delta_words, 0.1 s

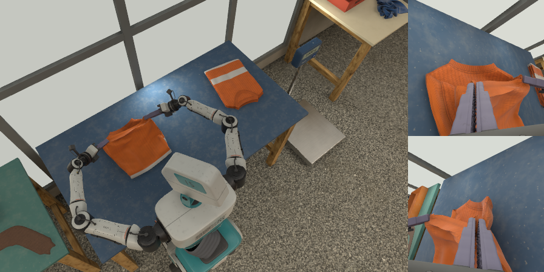R -295 1577 1010, -87 48 -13, 38 81 46, 5. L -510 1575 840, 34 50 80, 56 -79 25, 3. Base. Camera 1684, 2 87 49, 100 -3 0

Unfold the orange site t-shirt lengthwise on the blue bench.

R left 2 down 5 away 1 tipnear 3 cw 1 tipleft 2 close 5 L down 2 away 1 tipright 1 close 2 B500500500
